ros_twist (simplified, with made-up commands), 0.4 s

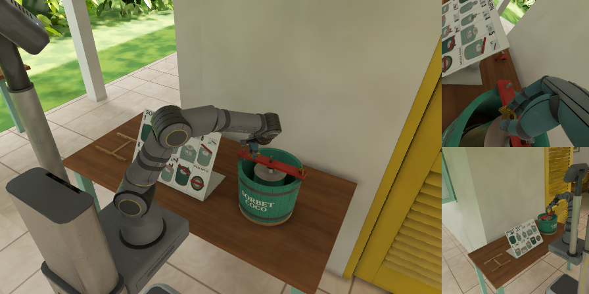R 459 -186 1010, -1 0 -100, 77 64 -1, 11, tips 12 26 104, 18 49 105, 4 50 106. Base. Camera -374 -559 1700, 69 42 -59, 53 -85 1

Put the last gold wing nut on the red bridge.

twist: {linear: {x: 0.105, y: 0.124, z: -0.045}, angular: {x: 0.00, y: -0.02, z: -0.26}}
gripper: {position: 0.000}
thumb: {thumb_x: 0.002, thumb_y: 0.009, thumb_z: -0.005}
index: {index_x: 0.001, index_y: -0.005, index_z: 0.000}
middle: {middle_x: -0.001, middle_y: -0.005, middle_z: -0.002}
cmd_vel: {linear: {x: 0.000, y: 0.000}, angular: {z: 0.000}}
